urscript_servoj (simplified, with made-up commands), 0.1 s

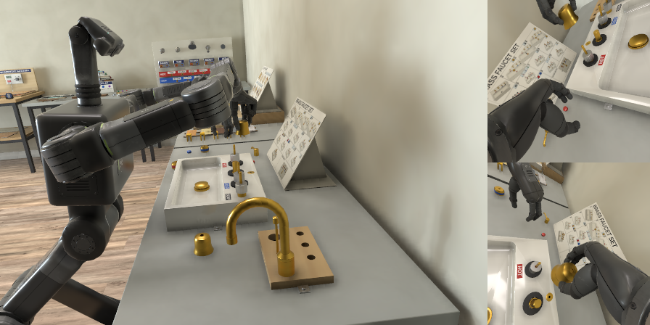R joints 111 -2 -84 78 85 -65 33, 460 202 237, 0 1 -100, 60 80 1, 38, tips 15 20 124, 24 72 126, 6 72 126, -10 43 56, -22 41 51. L joints 90 96 -76 105 114 -67 -37, 387 445 151, 0 -1 -100, -73 68 -1, 49, tips 15 -15 124, 24 -79 126, 6 -79 125, -10 -40 66, -21 -39 59. Torso joints 239. Base. Camera 367 -1003 519, 7 94 -33, 99 -10 -6
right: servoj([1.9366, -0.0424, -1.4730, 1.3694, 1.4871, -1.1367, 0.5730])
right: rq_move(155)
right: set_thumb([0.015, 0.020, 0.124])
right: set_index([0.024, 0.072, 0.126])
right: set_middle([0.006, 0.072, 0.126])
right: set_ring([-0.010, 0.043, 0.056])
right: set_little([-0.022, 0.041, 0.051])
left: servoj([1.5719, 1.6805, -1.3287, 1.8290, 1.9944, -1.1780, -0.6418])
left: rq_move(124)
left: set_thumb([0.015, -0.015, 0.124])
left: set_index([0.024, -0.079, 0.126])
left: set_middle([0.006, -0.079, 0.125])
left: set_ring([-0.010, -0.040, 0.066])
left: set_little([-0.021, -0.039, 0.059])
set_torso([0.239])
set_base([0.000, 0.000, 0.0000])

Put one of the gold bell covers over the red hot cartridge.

right: servoj([1.9073, -0.1193, -1.5090, 1.3403, 1.5096, -1.0628, 0.4973])
right: rq_move(194)
right: set_thumb([0.016, 0.037, 0.121])
right: set_index([0.023, 0.064, 0.124])
right: set_middle([0.006, 0.063, 0.123])
left: servoj([1.5699, 1.6791, -1.3309, 1.8294, 1.9932, -1.1753, -0.6411])
left: set_thumb([0.015, -0.015, 0.125])
set_base([0.000, 0.000, 0.0004])
